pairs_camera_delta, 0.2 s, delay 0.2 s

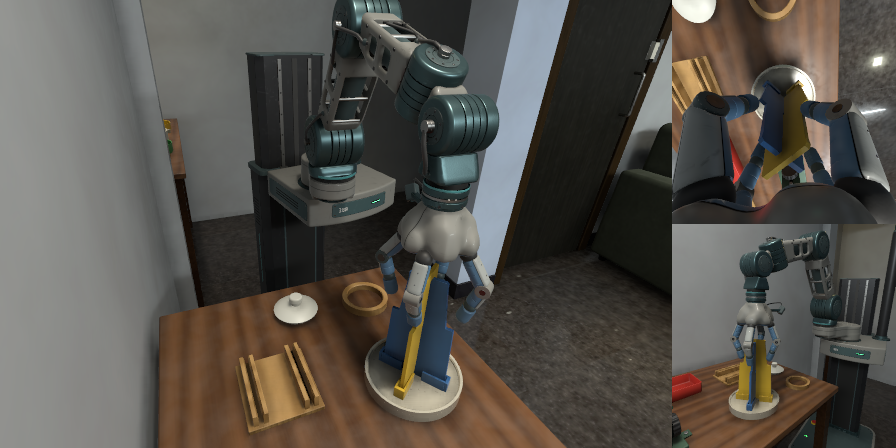R 137 112 564, -3 88 47, 84 27 -47, 93, tips 0 -56 157, 43 0 161, 0 56 157, -43 0 160. Base. Camera 535, 3 -89 -46

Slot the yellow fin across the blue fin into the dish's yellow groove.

position x=+0 y=+9 z=+5 rotation rx=-0.1 ry=+0.0 rz=+0.0 grip=-1 thumb thumb_x=+0 thumb_y=+0 thumb_z=+0 index index_x=-6 index_y=+0 index_z=-1 middle middle_x=+0 middle_y=-1 middle_z=+0 ring ring_x=+5 ring_y=+0 ring_z=-1 | base forward=+0 left=+0 turn_left=+0.0
